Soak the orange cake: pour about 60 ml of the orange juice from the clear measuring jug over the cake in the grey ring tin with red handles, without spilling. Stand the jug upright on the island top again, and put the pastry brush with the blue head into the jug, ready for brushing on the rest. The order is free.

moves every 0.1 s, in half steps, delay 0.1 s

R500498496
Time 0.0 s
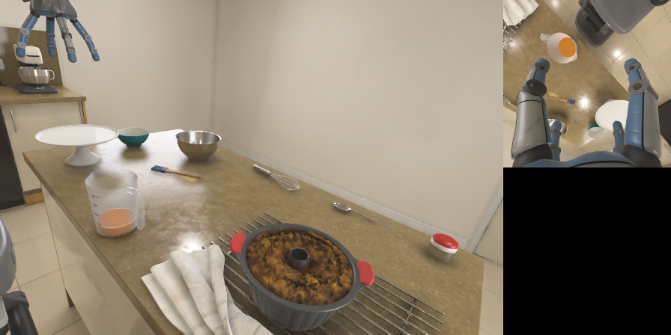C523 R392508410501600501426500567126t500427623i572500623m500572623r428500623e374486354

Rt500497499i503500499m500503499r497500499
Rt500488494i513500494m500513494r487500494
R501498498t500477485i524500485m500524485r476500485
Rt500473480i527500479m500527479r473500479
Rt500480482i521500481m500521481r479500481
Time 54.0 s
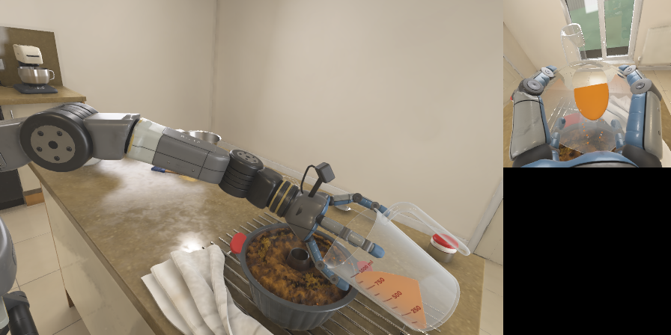C523 R551560329588526461458581459114t500440624i562500623m500566623r439500623e434533343

R495498502497500494500t498530500i467485501m490481504r551489491
R495500502498500492500t498530500i467485501m490481504r551489491
R494500503498500492500t498530500i467485501m490481504r552489491
R494500503498500492500t498530500i467485501m490481504r552489491
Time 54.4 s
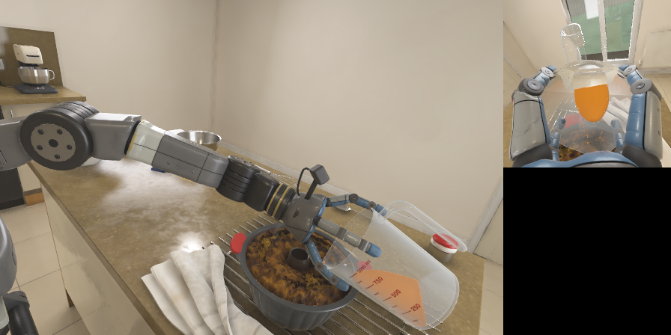C523 R551560329589521460462582458114t500440624i562500623m500566623r439500623e434532343

R494496503498500492500t498530500i467485501m490481504r551489491
R495496502497500494500t498530500i467485501m490481504r551488491
R495494502497500494500t498530500i467485501m490481504r551489491
Rt498530500i467485501m490481504r552489491
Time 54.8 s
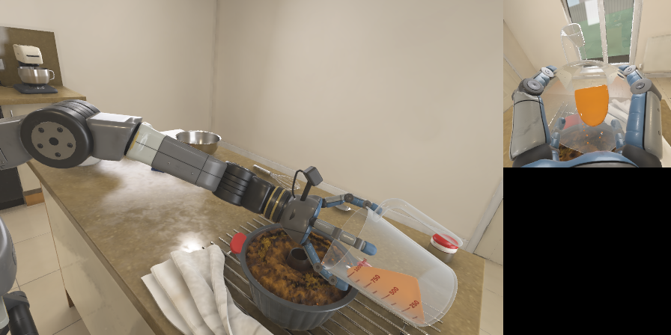C523 R550560330590516460465583456113t500440624i562500623m500566623r439500623e433532344

R496494500498500495500t498530500i467485501m490481504r552489491
R496494500498500495500t498530500i467485501m490481504r551488491
R496496500497500496500t498530500i467485501m490481504r551488491
R496496500497500496500t498530500i467485501m490481504r551488491
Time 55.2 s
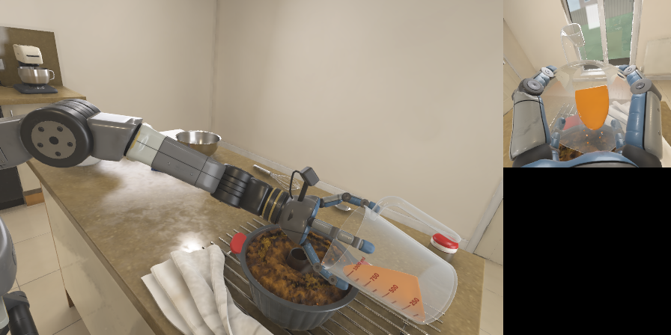C523 R549560330591513460468583455113t500440624i562500623m500566623r439500623e433532344

R496496500498500495500t498530500i467485501m490481504r552489491
R496494500t498530500i467485501m490481504r552489491
R496494500499500497500t498530500i467485501m490481504r551488491
Rt498530500i467485501m490481504r551488491
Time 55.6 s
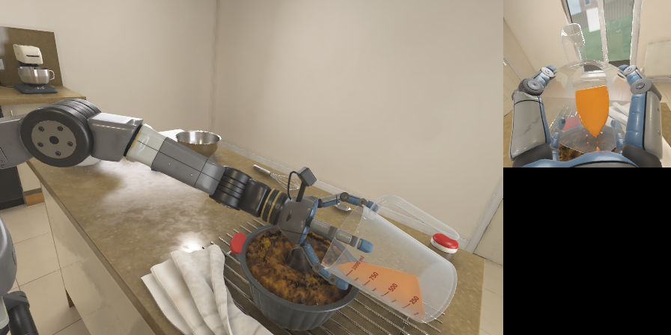C523 R549560331591511460470584455114t500440624i562500623m500566623r439500623e433532344

Rt498530500i467485501m490481504r551488491
R496496500499500497500t498530500i467485501m490481504r552488491
Rt498530500i467485501m490481504r551488491
Rt498530500i467485501m490481504r551488491
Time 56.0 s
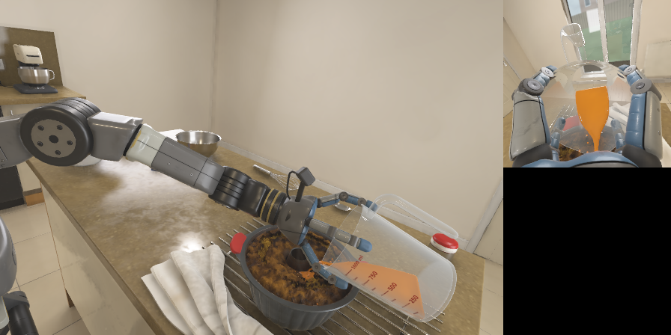C523 R549560331591510460470584454114t500440624i562500623m500566623r439500623e433531344

Rt498530500i467485501m490481504r551488491
Rt498530500i467485501m490481504r551488491
R498496499499500497500t498530500i467485501m490481504r552488491
Rt498530500i467485501m490481504r552488491
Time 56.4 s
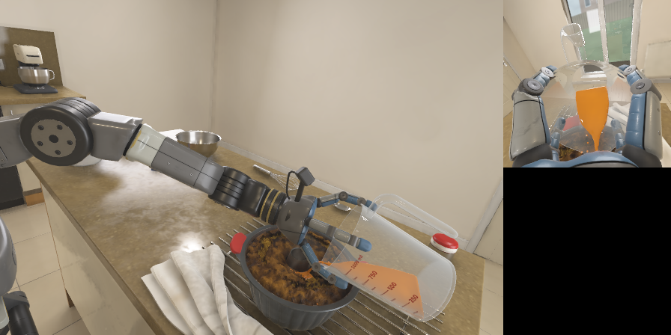C523 R549560331591510460470584454114t500440624i562500623m500566623r439500623e433531344

Rt498530500i467485501m490481504r551488491
R496496500498500499500t498530500i467485501m490481504r551488491
Rt498530500i467485501m490481504r551488491
R496494498499500497500t498530500i467485501m490481504r552488491
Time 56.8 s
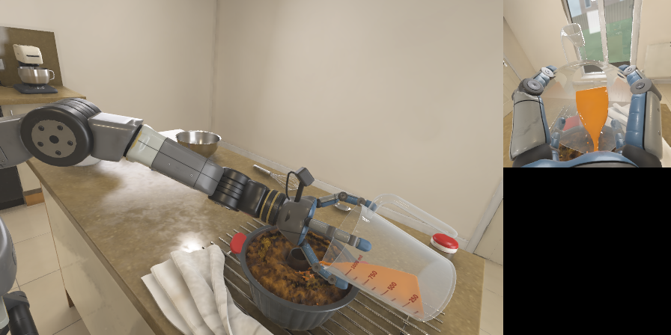C523 R549560331591509460471584454114t500440624i562500623m500566623r439500623e433531344

Rt498530500i467485501m490481504r551488491
R498496499500500500500t498530500i467485501m490481504r551488491
R501498498503500504500t498530500i467485501m490481504r551488491
R502498496503502506500t498530500i467485501m490481504r552488491
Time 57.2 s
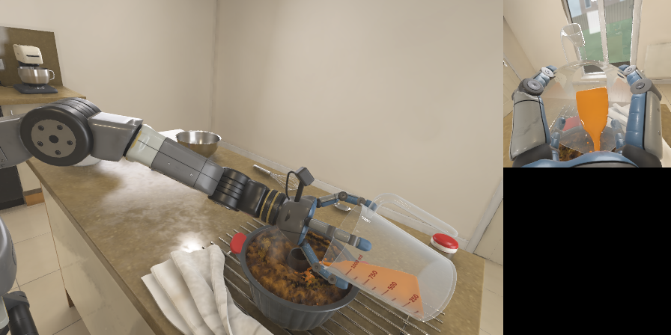C523 R549560331591510460471584454113t500440624i562500623m500566623r439500623e433531344

R503498495503502511500t498530500i467485501m490481504r551488491
R505496496505500512500t498530500i467485501m490481504r551488491
R505492496505498512500t498530500i467485501m490481504r551488491
R504490497504498509500t498530500i467485501m490481504r551488491
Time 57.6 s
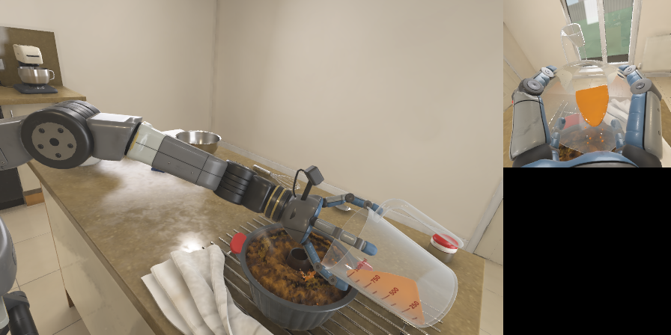C523 R550560330589519460463582457113t500440624i562500623m500566623r439500623e433532344

R503488499503500506500t498530500i467485501m490481504r551488491
R500490500503500504500t498530500i467485501m490481504r551488491
Rt498530500i467485501m490481504r551488491
Rt498530500i467485501m490481504r551488491
